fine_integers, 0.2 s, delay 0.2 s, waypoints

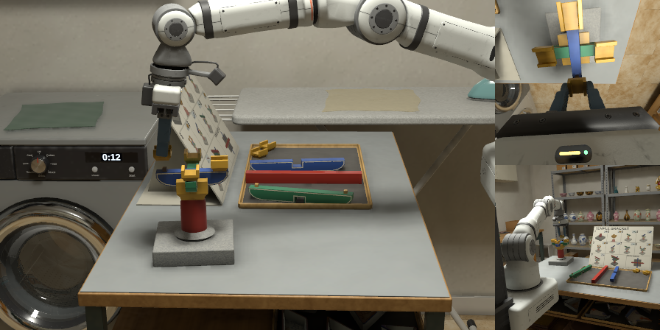R 809 206 210, 13 1 -99, -11 99 0, 31. Base. Camera 534 1645 648, 8 -95 -31, -100 -8 -2
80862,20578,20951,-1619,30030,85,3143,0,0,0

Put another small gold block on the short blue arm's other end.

80819,20571,20584,-1605,30028,84,2553,17,0,0
